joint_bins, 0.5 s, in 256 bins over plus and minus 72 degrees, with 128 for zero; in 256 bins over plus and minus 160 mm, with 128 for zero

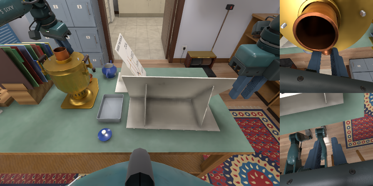R joints 106 65 -80 124 -70 106 -119, 342 -259 291, 0 0 -100, 1 -100 0, 22. L joints 102 34 -99 45 -79 81 -12, 662 328 255, 25 -9 -96, 38 92 1, 19. Torso joints 390. Base. Head 0 45. Camera 111 0 521, 71 0 -70, 0 -100 0

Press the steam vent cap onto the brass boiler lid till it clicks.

128 128 128 128 128 128 128 51 129 127 128 127 128 129 128 1 128 128 128 128 128 128
